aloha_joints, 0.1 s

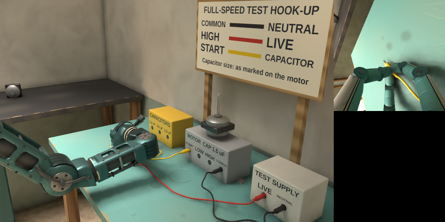R joints -90 35 66 93 -94 101, -144 472 862, -78 -6 -62, 62 5 -79, 1, tips 0 -2 146, 11 6 151, -11 6 151. Torso joints 559. Base. Camera 821 93 1341, -80 50 -32, 53 85 0
[-1.569, 0.611, 1.149, 1.617, -1.641, 1.757, 0.01, 0.000, -0.002, 0.146, 0.011, 0.006, 0.151, -0.011, 0.006, 0.151, 0.559, 0.000, 0.000, 0.000]

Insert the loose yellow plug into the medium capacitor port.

[-1.570, 0.616, 1.202, 1.622, -1.637, 1.815, 0.00, 0.000, -0.001, 0.145, -0.007, -0.004, 0.139, 0.006, -0.003, 0.140, 0.559, 0.000, 0.000, 0.000]
